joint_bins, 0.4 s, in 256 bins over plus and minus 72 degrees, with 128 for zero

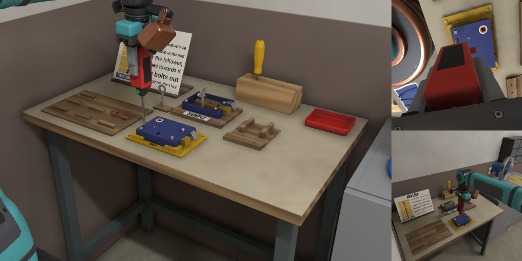R joints 8 -17 113 1 84 93, 480 -50 201, 1 2 -100, 98 -18 1, 42. Camera -406 -599 582, 80 36 -47, 41 -91 0

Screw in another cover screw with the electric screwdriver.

144 129 127 128 128 116 74
